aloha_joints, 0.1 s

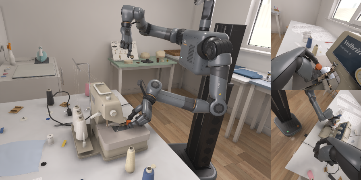R joints 83 52 -53 108 97 -101 -30, 520 -90 1123, 22 -52 -83, -16 82 -55, 0, tips 35 77 95, 30 110 121, 6 40 65, -13 38 60. L joints -8 16 -14 112 -37 -83 141, 515 371 861, 76 12 -64, 26 -96 13, 6, tips 18 -30 123, 25 -61 124, 6 -45 64, -14 -43 56. Torso joints 644. Base. Camera 605 1051 1312, -14 -91 -38, -99 12 6
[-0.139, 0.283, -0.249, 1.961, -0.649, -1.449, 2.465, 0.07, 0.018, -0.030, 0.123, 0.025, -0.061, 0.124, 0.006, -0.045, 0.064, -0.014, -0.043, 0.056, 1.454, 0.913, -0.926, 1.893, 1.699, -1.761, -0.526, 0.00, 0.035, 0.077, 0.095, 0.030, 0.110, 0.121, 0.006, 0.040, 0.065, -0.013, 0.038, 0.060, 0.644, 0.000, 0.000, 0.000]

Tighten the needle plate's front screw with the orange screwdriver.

[-0.162, 0.305, -0.241, 1.981, -0.618, -1.402, 2.436, 0.00, 0.019, -0.053, 0.115, 0.023, -0.041, 0.115, 0.006, -0.045, 0.064, -0.014, -0.043, 0.056, 1.455, 0.911, -0.927, 1.890, 1.699, -1.761, -0.527, 0.00, 0.035, 0.077, 0.094, 0.029, 0.110, 0.121, 0.006, 0.040, 0.065, -0.013, 0.038, 0.060, 0.644, 0.000, 0.000, 0.000]
